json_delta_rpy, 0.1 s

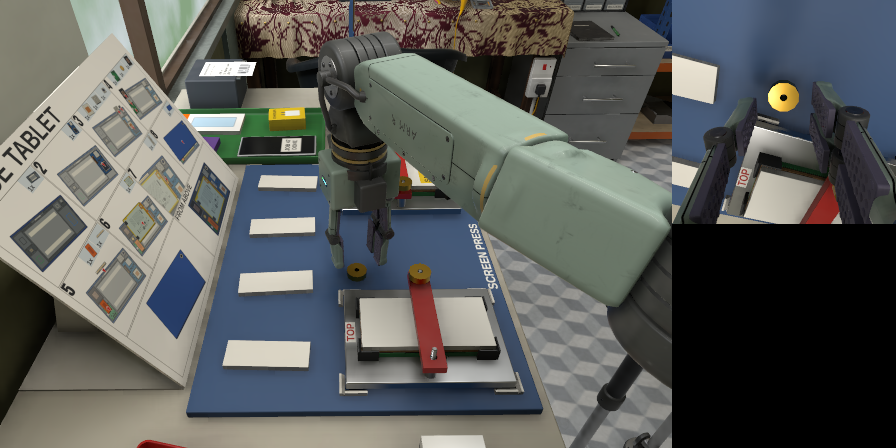R 635 -225 886, 0 0 -100, -100 -5 0, 42. Camera 792 234 1333, -20 -74 -64, -96 27 -1

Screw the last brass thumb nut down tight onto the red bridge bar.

{"arm": {"position": {"x": 0.9, "y": 0.0, "z": -11.1}}}
